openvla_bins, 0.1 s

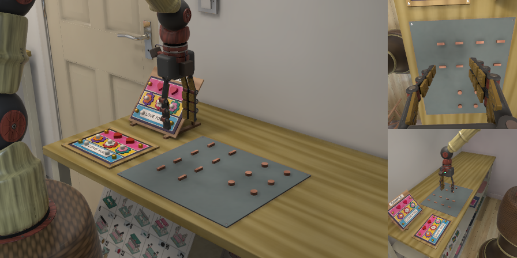R -42 -30 1519, 3 92 40, 70 -31 65, 70. Base. Camera 716, -3 -92 -39

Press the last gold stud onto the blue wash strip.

128 129 128 128 128 128 136 128 128 128
